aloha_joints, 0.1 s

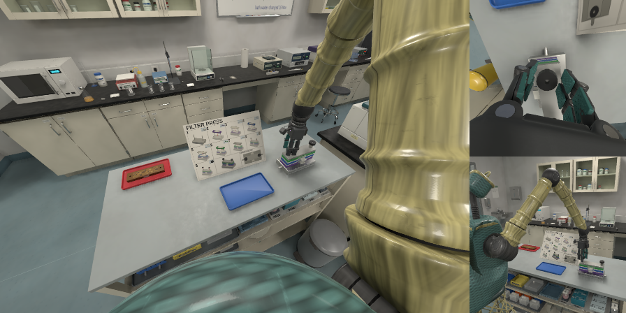R joints 143 10 -19 111 6 -32 77, 658 -447 149, 0 0 -100, 97 -23 0, 46. Torso joints 684. Base. Head -14 44. Camera 129 -21 686, 70 -17 -69, -24 -97 0
[2.500, 0.177, -0.324, 1.930, 0.104, -0.558, 1.351, 0.41, 0.684, 0.000, 0.000, 0.000, -0.241, 0.768]

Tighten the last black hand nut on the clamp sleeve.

[2.526, 0.253, -0.269, 1.932, -0.086, -0.557, 1.051, 0.41, 0.684, 0.000, 0.000, 0.000, -0.241, 0.768]
